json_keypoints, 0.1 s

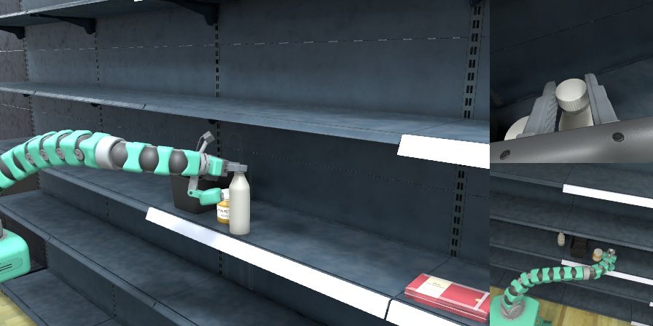R 509 -735 211, 92 -33 -20, -34 -94 1, 32. Camera -603 -1616 541, 77 60 -22, 61 -79 0
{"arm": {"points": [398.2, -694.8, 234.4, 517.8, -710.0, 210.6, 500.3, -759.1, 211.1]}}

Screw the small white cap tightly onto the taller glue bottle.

{"arm": {"points": [406.3, -678.5, 226.4, 518.9, -717.3, 200.7, 498.4, -754.2, 201.1]}}
